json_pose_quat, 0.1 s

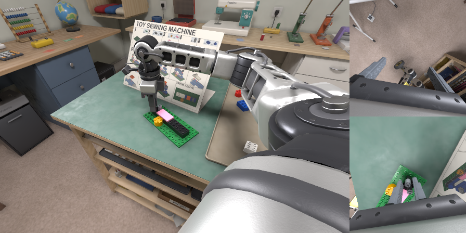R 471 -344 45, 0 0 -100, 64 -77 0, 26. L 300 471 123, 0 0 -100, 72 -69 0, 110. Base. Head -47 42. Camera 97 -61 406, 51 -54 -67, -73 -68 0
{"right": {"position": [0.471, -0.344, 0.045], "rotation": [0.002, 0.941, 0.339, 0.001], "gripper": 0.026}, "left": {"position": [0.300, 0.471, 0.123], "rotation": [0.000, 0.920, 0.392, 0.001], "gripper": 0.110}, "base": [0.000, 0.000, 0.000], "head": [-0.820, 0.734]}

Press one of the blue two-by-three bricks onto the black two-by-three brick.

{"right": {"position": [0.470, -0.343, 0.053], "rotation": [0.001, 0.941, 0.339, 0.001]}}
